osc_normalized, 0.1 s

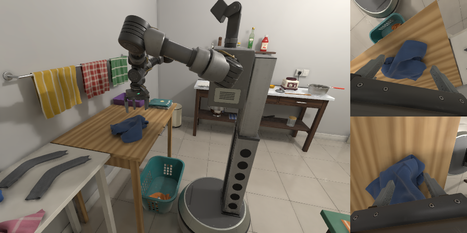R 614 -91 236, 0 0 -100, -99 -17 0, 70. L 531 135 331, 9 -10 -99, 72 69 -1, 110. Base. Camera 129 993 714, 18 -89 -42, -98 -21 2

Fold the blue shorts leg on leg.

[0.002, 0.006, -0.027, 0.000, 0.000, 0.000, -0.27, 0.000, 0.000, 0.000, 0.000, 0.000, 0.000, -1.00, 0.000, 0.000, 0.000]
